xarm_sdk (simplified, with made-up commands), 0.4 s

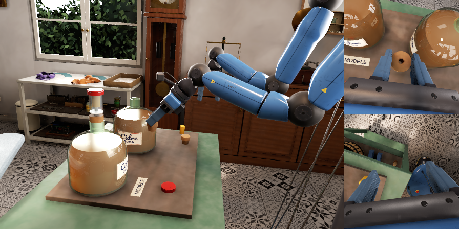R 454 -437 162, 7 -2 -100, -88 -48 -5, 94. L 662 24 186, 67 -2 -74, -4 -100 0, 38. Base. Camera 517 861 483, 9 -95 -31, -99 -11 5
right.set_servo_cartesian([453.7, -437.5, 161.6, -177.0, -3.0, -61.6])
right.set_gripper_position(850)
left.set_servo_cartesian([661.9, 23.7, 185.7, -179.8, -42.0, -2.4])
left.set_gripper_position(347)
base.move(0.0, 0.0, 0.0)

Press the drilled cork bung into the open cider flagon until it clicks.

right.set_servo_cartesian([453.5, -437.4, 161.7, -177.0, -3.0, -61.6])
left.set_servo_cartesian([678.0, -51.3, 248.0, -180.4, -42.0, -7.4])
left.set_gripper_position(259)
base.move(0.0, -0.1, 0.0)
